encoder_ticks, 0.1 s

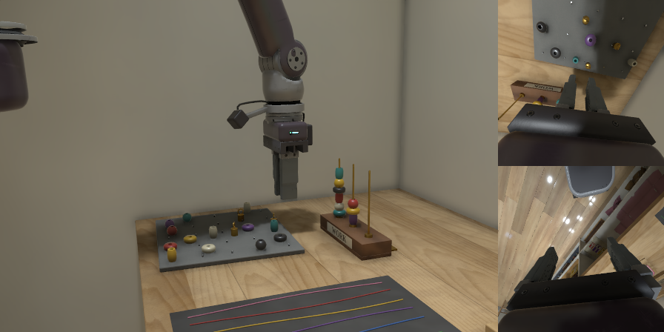R joints -13 6 37 118 0 19 13, 326 -125 221, 0 0 -100, 0 100 0, 94. L joints 63 56 20 79 1 25 -20, 258 582 75, 0 -1 -100, -70 71 -1, 22. Torso joints 815. Base. Camera 590 -124 291, -49 85 -21, 87 49 -4
1899,2118,2466,3389,2049,2268,2195,94,2770,2687,2279,2943,2058,2337,1825,22,815,0,0,2048

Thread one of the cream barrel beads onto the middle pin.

1900,2118,2466,3390,2049,2267,2194,94,2845,2701,2281,2931,2047,2332,1760,22,815,0,0,2048
